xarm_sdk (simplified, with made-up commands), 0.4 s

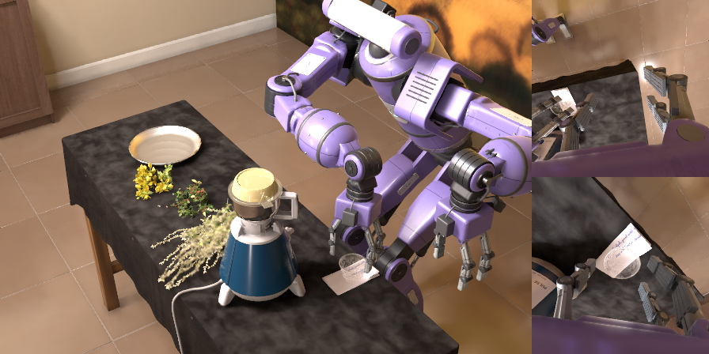R 481 339 76, 12 7 -99, -50 87 0, 88. L 402 588 191, 0 0 -100, 0 100 0, 90. Camera 1337 1375 1256, -42 -70 -58, -85 53 -3
right.set_servo_cartesian([480.9, 338.8, 76.3, 179.9, 8.0, -150.2])
right.set_gripper_position(585)
left.set_servo_cartesian([401.6, 588.4, 191.0, -179.9, -0.2, 179.8])
left.set_gripper_position(596)

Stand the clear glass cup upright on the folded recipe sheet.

right.set_servo_cartesian([466.1, 307.9, 140.4, 179.9, 6.6, -154.8])
right.set_gripper_position(619)
left.set_servo_cartesian([401.4, 588.3, 191.2, -179.9, -0.2, 179.8])
